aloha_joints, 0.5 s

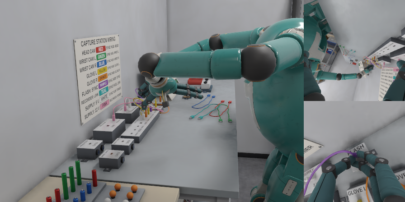R joints 81 57 -86 68 -113 34 -18, 710 -313 879, 65 4 -75, -33 -89 -33, 0, tips 0 -6 144, 12 13 147, -12 -2 142. L joints 50 84 -41 91 -43 82 24, 411 301 1000, -13 -73 -67, 96 6 -26, 126, tips 0 101 126, 12 -102 129, -12 -102 128. Torso joints 479. Base. Camera 207 1374 1275, 24 -94 -24, -97 -24 -3
[0.866, 1.463, -0.708, 1.587, -0.754, 1.434, 0.414, 1.00, 0.000, 0.101, 0.126, 0.012, -0.102, 0.129, -0.012, -0.102, 0.128, 1.408, 0.988, -1.504, 1.183, -1.967, 0.592, -0.308, 0.00, 0.000, -0.006, 0.144, 0.012, 0.013, 0.147, -0.012, -0.002, 0.142, 0.479, 0.000, 0.000, 0.000]

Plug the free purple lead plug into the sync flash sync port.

[0.869, 1.462, -0.707, 1.586, -0.755, 1.436, 0.416, 1.00, 0.000, 0.103, 0.125, 0.012, -0.102, 0.129, -0.012, -0.102, 0.128, 1.391, 0.970, -1.505, 1.159, -1.973, 0.575, -0.310, 0.00, 0.000, 0.024, 0.123, 0.012, -0.017, 0.131, -0.012, -0.018, 0.133, 0.478, 0.000, 0.000, 0.000]
